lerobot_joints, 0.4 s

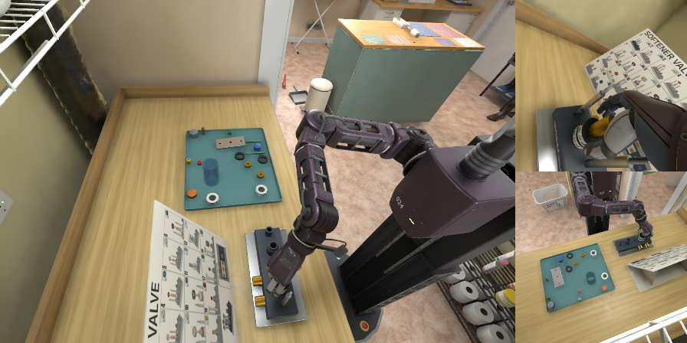R joints 99 13 -97 95 70 -58 52, 511 121 103, 0 0 -100, 78 63 0, 51, tips 12 7 105, 20 71 105, 5 71 105, -9 34 52, -18 33 49. Torso joints 751. Base. Camera 656 282 723, -17 -63 -76, -98 16 9
{"j1.pos": 99.3, "j2.pos": 12.6, "j3.pos": -97.3, "j4.pos": 94.8, "j5.pos": 70.3, "j6.pos": -58.3, "j7.pos": 51.8, "grip.pos": 64, "thumb_x.pos": 12.2, "thumb_y.pos": 7.3, "thumb_z.pos": 104.6, "index_x.pos": 20.2, "index_y.pos": 71.2, "index_z.pos": 105.3, "middle_x.pos": 4.9, "middle_y.pos": 71.2, "middle_z.pos": 105.4, "ring_x.pos": -8.7, "ring_y.pos": 34.2, "ring_z.pos": 52.2, "little_x.pos": -17.9, "little_y.pos": 32.8, "little_z.pos": 48.7, "t1.pos": 751.2, "forward.pos": 0.0, "left.pos": 0.0, "turn_left.pos": 0.0}

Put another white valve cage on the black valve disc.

{"j1.pos": 104.7, "j2.pos": 12.5, "j3.pos": -92.2, "j4.pos": 92.4, "j5.pos": 78.4, "j6.pos": -63.3, "j7.pos": 47.0, "grip.pos": 64, "thumb_x.pos": 12.1, "thumb_y.pos": 7.5, "thumb_z.pos": 104.6, "index_x.pos": 20.2, "index_y.pos": 72.1, "index_z.pos": 105.3, "middle_x.pos": 4.9, "middle_y.pos": 71.4, "middle_z.pos": 105.4, "ring_x.pos": -8.7, "ring_y.pos": 34.3, "ring_z.pos": 55.2, "little_x.pos": -17.5, "little_y.pos": 32.9, "little_z.pos": 49.1, "t1.pos": 751.3, "forward.pos": 0.0, "left.pos": -0.1, "turn_left.pos": 0.0}
